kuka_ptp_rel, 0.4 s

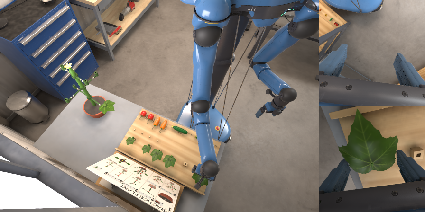R joints 2 23 67 1 -92 -150, 569 -231 71, -2 2 -100, -53 -85 0, 94. L joints 0 -24 136 0 -112 0, 275 216 164, 0 0 -100, 0 100 0, 94. Torso joints 765. Base. Camera 703 -471 1158, -49 3 -87, 10 100 -2

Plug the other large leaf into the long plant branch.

R: PTP_REL {A1 0.08, A2 0.10, A3 -0.69, A4 0.02, A5 0.54, A6 -0.10}
R: GRIP(54.0)
L: PTP_REL {A1 -0.06, A2 0.01, A3 0.00, A4 -0.01, A5 -0.02, A6 0.05}
